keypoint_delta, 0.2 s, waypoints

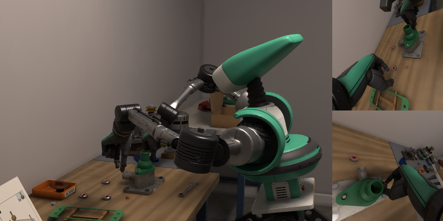R -56 488 1710, 1 100 -2, -51 2 86, 3, tips 16 33 123, 16 59 124, 7 44 65, -10 41 57, -21 40 52. L -146 438 1458, -1 100 0, 46 0 -89, 15, tips 15 -26 124, 15 -68 126, 6 -44 74, -10 -40 66, -21 -39 59. Base. Camera 575, 0 17 99, 100 -1 0

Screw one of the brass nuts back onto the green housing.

R499500500503500497498500504t499497501i499502501m499500504r500500504l500500503 L500500500497501504501501496t500500500i500501499m500500500r500500500l500500501 B500500500
